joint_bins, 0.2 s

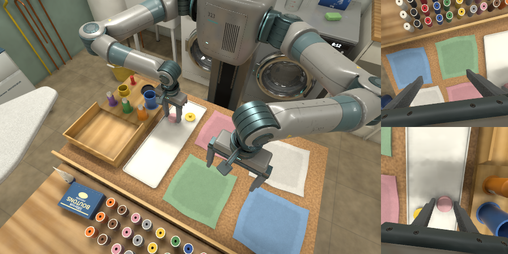R joints 86 23 -94 121 -96 87 -82, 467 -42 825, 0 0 -100, 0 -100 0, 55. L joints 103 44 -91 88 99 -98 44, 658 307 1004, 0 0 -100, 0 -100 0, 128. Torso joints 620. Base. Camera 921 319 1585, -49 -29 -82, -53 85 2

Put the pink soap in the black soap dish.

128 128 128 128 128 128 128 103 128 128 128 128 128 128 128 255 128 128 128 128
